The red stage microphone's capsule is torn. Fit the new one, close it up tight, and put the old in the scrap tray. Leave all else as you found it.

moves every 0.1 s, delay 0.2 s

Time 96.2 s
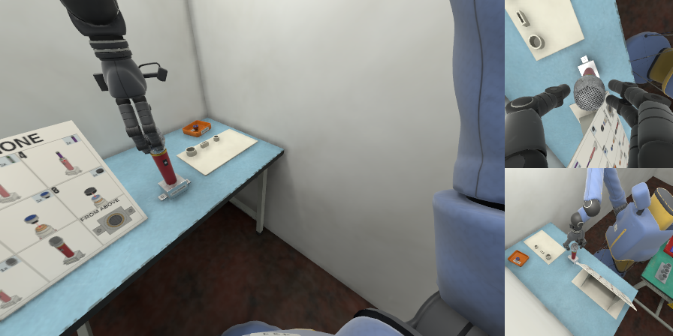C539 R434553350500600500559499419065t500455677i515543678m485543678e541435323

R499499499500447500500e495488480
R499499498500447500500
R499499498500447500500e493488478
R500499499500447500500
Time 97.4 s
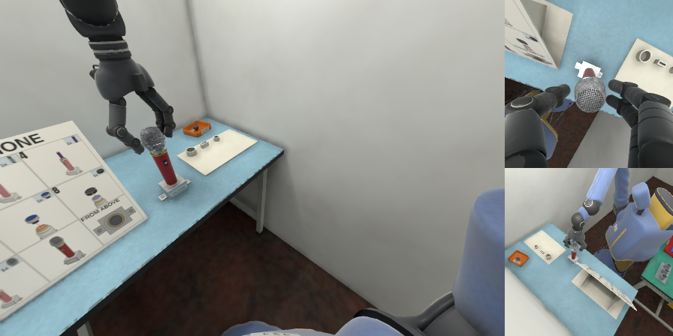C539 R434553349500600500520500598065t500456677i515543678m485543678e531422295

hold
Rt500504500i500496501m500496500
R499499499500501500500t500505500m500495500e503503508
Rt500505500i500495500m500495500
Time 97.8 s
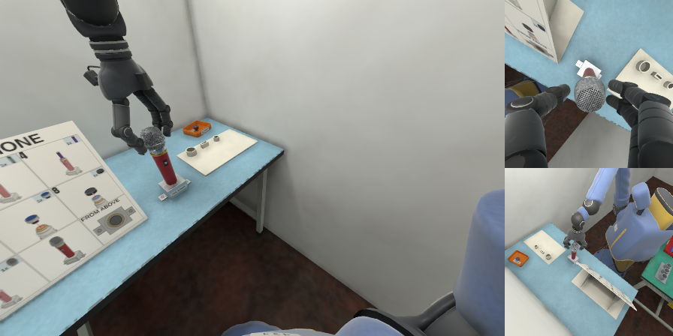C539 R434553349500600500516500599065t500456677i515543678m485543678e532422295

Rt500505500i500495500m500495500
Rt500506500i500495500m500495500
R499499498500501500500t500506500i500495500m500495500
Rt500506500i500495500m500495500
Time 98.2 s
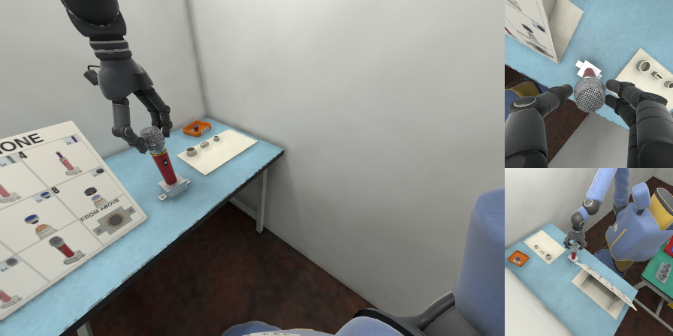C539 R434553349500600500517500599053t500462677i515538678m485537678e532422296

R500500499500503500500t500500499i500495500m500499500
R499500499500512500500t500506498i500496499m500496499
R499499499500524500500t500516495i500489497m500488497
R499499499501538500500t500526492i500483495m500481495
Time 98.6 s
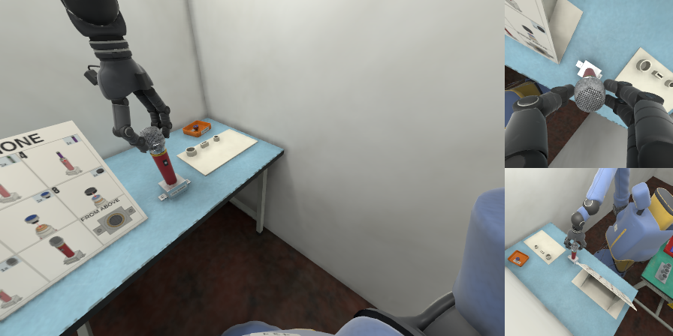C539 R434553349500600500521500598049t500464677i515534678m485536679e533423298

R499499499501548500500t500527491i500481494m500480494
R498499499500552500500m500479494
R498499499500553500500i500480494e507511524
R499499499500553500500
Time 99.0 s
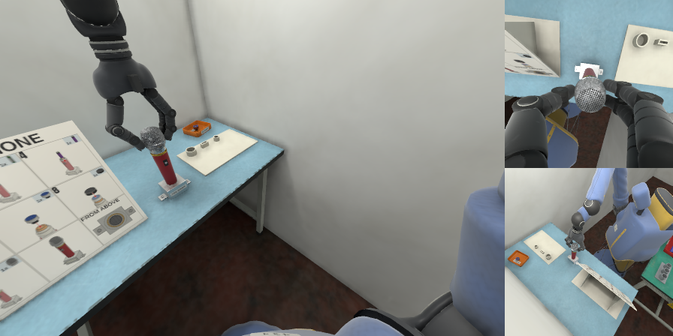C539 R434553349500600500572500569045t500467676i515533678m485535678e537426307

R499499499501553500500
R499499499501553500500e504512523
R499499499500553500500
R499499499500553500500e503513522
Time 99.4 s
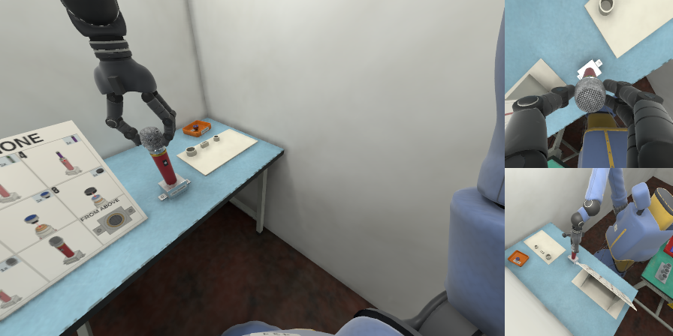C539 R434553350500600500600500497045t500466676i515533678m485535678e540431317

R500499500500552500500
R500499499500551500500
R500499499500551500500e502513519
R499499499500550500500
